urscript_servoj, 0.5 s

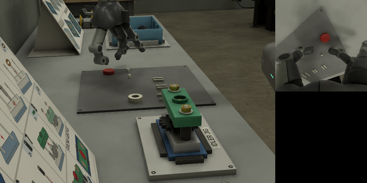R joints -19 32 -38 102 7 64 68, 590 -102 915, -1 0 -100, -43 -90 0, 43, tips 0 -35 158, 30 125 157, 0 32 160, -30 125 157. Torso joints 695. Camera 372 994 1231, 12 -93 -35, -99 -12 -2
servoj([-0.3279, 0.5643, -0.6706, 1.7769, 0.1154, 1.1207, 1.1891])
rq_move(182)
set_thumb([0.000, -0.035, 0.158])
set_index([0.030, 0.125, 0.157])
set_middle([0.000, 0.032, 0.160])
set_ring([-0.030, 0.125, 0.157])
set_torso([0.695])

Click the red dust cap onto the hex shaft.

servoj([-0.2599, 0.6231, -0.6508, 1.7264, 0.1504, 1.1074, 1.1427])
